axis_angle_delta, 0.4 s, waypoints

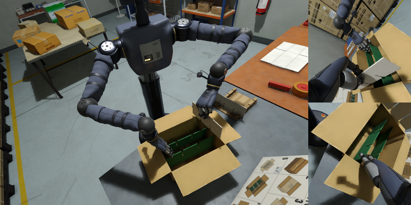R 545 -201 129, 9 -53 -84, 6 85 -53, 30, tips 56 104 75, 26 143 97, 5 153 102, -17 145 98, -40 123 85. L 524 110 236, 31 4 -95, -28 96 -5, 0, tips 15 -39 124, 25 -50 126, 6 -53 124, -10 -43 56, -22 -42 50. Base. Camera 925 -214 862, -69 14 -71, 34 93 -15

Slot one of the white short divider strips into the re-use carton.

right position: 0.0 0.0 0.0; thumb: -0.1 0.0 0.0; index: 0.0 0.0 0.0; middle: 0.0 0.0 0.0; little: 0.0 0.0 0.1
left position: 2.9 -6.9 -0.1; rotation: -0.85 -0.46 -0.26 0.9; thumb: 0.4 -1.7 -0.6; index: -0.4 1.0 -0.4; middle: 0.0 0.6 -0.3; ring: 0.0 0.0 0.0; little: 0.1 0.1 0.0
base: 0.0 0.0 0.0
